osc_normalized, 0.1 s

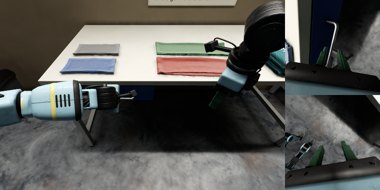R 497 -226 920, 8 1 -100, 77 -64 6, 51. L 656 118 742, 66 0 -75, -75 1 -66, 28. Base. Head 0 46. Camera 223 0 1217, 70 0 -72, 0 -100 0

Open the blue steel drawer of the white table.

[0.000, 0.000, 0.000, 0.000, 0.000, 0.000, 0.08, 0.026, -0.002, -0.025, 0.000, 0.000, 0.000, 0.50, 0.000, 0.000, 0.000, 0.000, 0.000]
